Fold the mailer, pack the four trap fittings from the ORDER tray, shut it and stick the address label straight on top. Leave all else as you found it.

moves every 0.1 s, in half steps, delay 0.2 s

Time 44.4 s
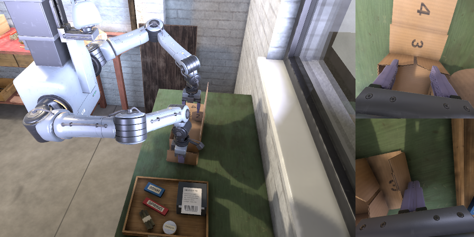C541 R500737447499600499481499402007e459632397 L515726530500600499598500480070e467630580

hold
hold
hold
R496508503
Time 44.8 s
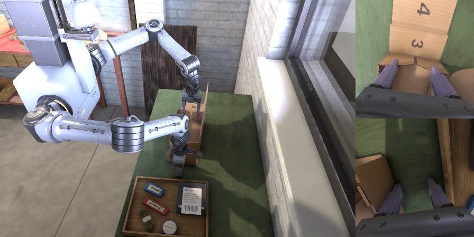C541 R499742441499600500481499402057e458634392 L515726530500600499598500480070e467630580

R497516505
R497514510
R498506516502500500500
R498498514506500499500
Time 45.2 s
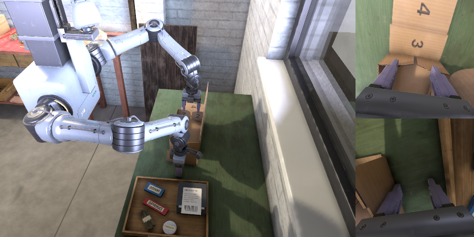C541 R499743441500600500481499402057e458635393 L515726530500600499598500480070e467630580

R498490512512500498500
R500482514522500495500
R500480518527500492500
R501478524529502488500
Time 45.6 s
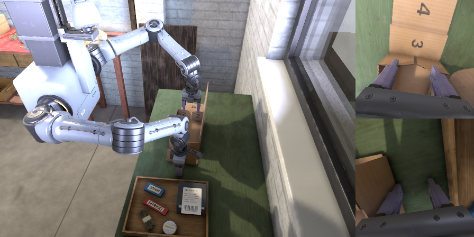C541 R499743442500600503481503402056e458635391 L515726530500600499598500480070e467630580

R504474530528504480500
R507470537524506472500
R509468547520508471500e479498465
R512470555512508472500e495494493
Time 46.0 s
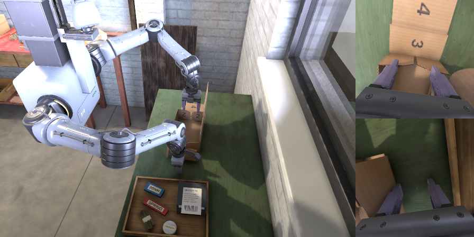C541 R499738444509597521481522404055e452636378 L515726530500600500598500480070e467630580

R512476557502508473500e511492519
R510480555496510474500
R508480545497510476500
R497466494498506484500
